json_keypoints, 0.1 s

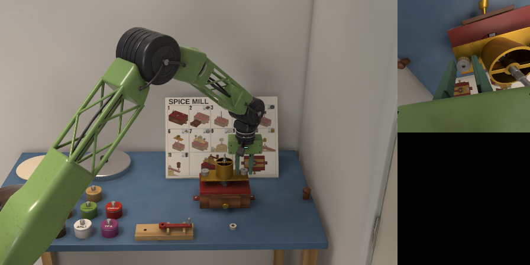R 943 -130 102, 0 0 -100, -62 79 0, 33. Base. Camera -285 -900 1002, 70 55 -46, 61 -79 -1
{"arm": {"points": [943.1, -130.0, 222.2, 959.3, -150.7, 102.2, 926.9, -109.1, 102.2]}, "base": [0.0, 0.0, 0.000]}

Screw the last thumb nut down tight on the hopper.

{"arm": {"points": [943.0, -130.2, 222.2, 965.6, -143.6, 102.2, 920.4, -116.4, 102.3]}, "base": [-0.1, -0.1, 0.000]}
